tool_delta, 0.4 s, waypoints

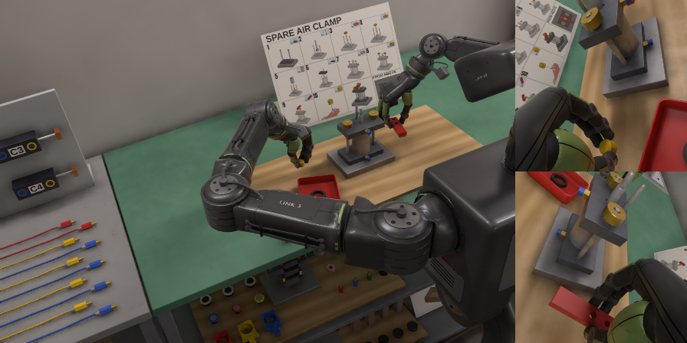R 281 838 1196, 1 100 -5, -99 1 -14, 17, tips 15 31 124, 24 63 126, 7 63 125, -10 42 56, -22 42 51. L 9 841 1066, 1 100 -1, -64 -1 -77, 11, tips 16 -33 124, 24 -59 125, 7 -58 126, -10 -42 56, -22 -42 51. Base. Camera 910, -8 63 77, 99 12 0

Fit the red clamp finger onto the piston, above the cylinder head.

R534559398500497486485t502514496i499492498m499493497r500500501l501499501 L538518390503513474489t500490497i500503499m500506498r500500500l501501501 B500500500
